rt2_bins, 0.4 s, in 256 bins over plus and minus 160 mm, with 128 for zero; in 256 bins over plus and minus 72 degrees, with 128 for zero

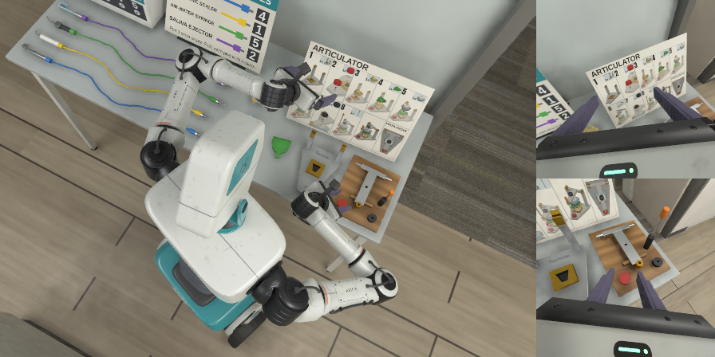R 445 -128 60, 64 -16 -75, -25 -97 0, 52. L 558 162 296, 77 6 -64, 8 -100 0, 128. Base. Camera -90 -255 1426, 28 24 -93, 74 -67 5

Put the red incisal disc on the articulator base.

0 129 128 124 128 128 128 152 128 128 128 128 128 128 0 128 128 128
